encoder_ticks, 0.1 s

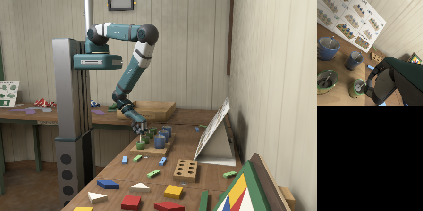R joints 30 88 132 -81 1, 306 -123 92, 8 -3 -100, 86 -51 8, 0, tips 18 38 106, 19 52 108, 7 44 65. Torso joints 977. Base. Camera 534 -1296 456, -11 98 -17, 99 11 0
2387,3045,3549,1122,2060,0,18,38,106,19,52,108,7,44,65,977,0,0,2048

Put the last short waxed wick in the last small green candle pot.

2386,3088,3501,1125,2062,0,18,41,104,20,49,106,7,44,65,977,0,0,2048
